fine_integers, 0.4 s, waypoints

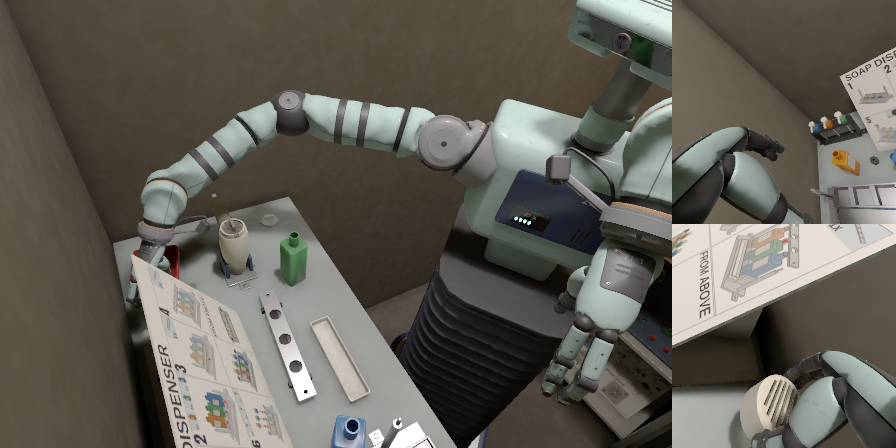R 448 -649 90, 0 0 -100, 100 6 0, 52, tips 12 6 104, 17 71 105, 4 71 105. L 466 -36 439, 0 0 -100, -100 0 0, 81, tips 13 10 103, 18 -89 104, 3 -89 105. Base. Camera 749 -174 767, -68 -25 -69, -43 90 9
44770,-64857,8958,21462,22884,3,5194,1244,634,10444,1750,7121,10527,361,7056,10499,46599,-3613,43873,-22203,22219,5,8060,1271,1030,10332,1783,-8901,10427,340,-8949,10526,0,0,0

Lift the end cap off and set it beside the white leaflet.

44813,-64846,2751,21414,22841,-54,3719,1460,3826,9769,1697,4967,10152,460,5947,10298,46610,-3605,43877,-22206,22218,8,8060,1271,1030,10332,1783,-8901,10427,340,-8949,10526,-7,-6,4
